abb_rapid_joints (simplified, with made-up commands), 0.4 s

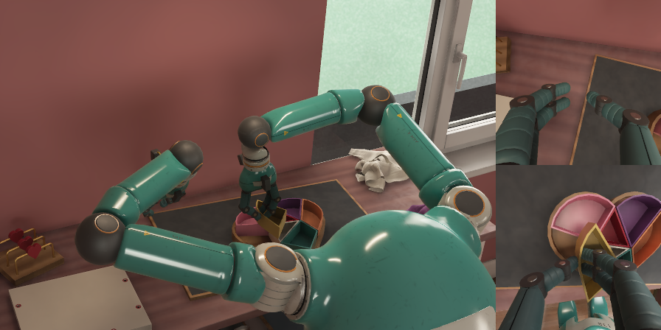R joints 149 33 -87 92 -69 92 -3, 456 57 108, 4 -14 -99, 2 -99 15, 0, tips 0 -7 144, 12 8 146, -12 8 146. L joints 139 98 -85 129 -101 77 -21, 546 280 141, 55 5 -83, 8 -100 0, 22, tips 0 20 145, 12 -19 146, -12 -19 146. Torso joints 227. Base. Camera -900 895 1211, 74 -43 -52, -48 -87 5
T_ROB_R: MoveAbsJ [149.3,32.7,-87.3,91.9,-69.1,92.2,-2.6], v10, fine, tool0;
T_ROB_R: g_MoveTo 0.0;
T_ROB_R: Set_thumb [0.0,-6.8,144.3];
T_ROB_R: Set_index [11.5,8.3,145.7];
T_ROB_R: Set_middle [-11.5,7.7,145.7];
T_ROB_L: MoveAbsJ [139.5,98.5,-85.1,129.2,-100.6,77.3,-21.3], v10, fine, tool0;
T_ROB_L: g_MoveTo 21.5;
T_ROB_L: Set_thumb [0.0,19.7,145.0];
T_ROB_L: Set_index [11.5,-19.0,146.5];
T_ROB_L: Set_middle [-11.5,-18.9,146.4];
Set_torso [227.0];
Set_base [0.0,0.0,0.0];

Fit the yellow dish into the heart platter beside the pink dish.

T_ROB_R: MoveAbsJ [149.8,29.8,-86.0,92.3,-71.0,91.4,-17.1], v80, fine, tool0;
T_ROB_R: Set_thumb [0.0,15.3,131.2];
T_ROB_R: Set_index [11.5,-9.1,136.5];
T_ROB_R: Set_middle [-11.5,-11.2,135.8];
T_ROB_L: MoveAbsJ [139.6,98.5,-85.1,129.2,-100.6,77.4,-21.3], v10, fine, tool0;
T_ROB_L: g_MoveTo 21.8;
T_ROB_L: Set_thumb [0.0,19.8,145.0];
T_ROB_L: Set_index [11.5,-19.7,146.7];
T_ROB_L: Set_middle [-11.5,-19.1,146.4];
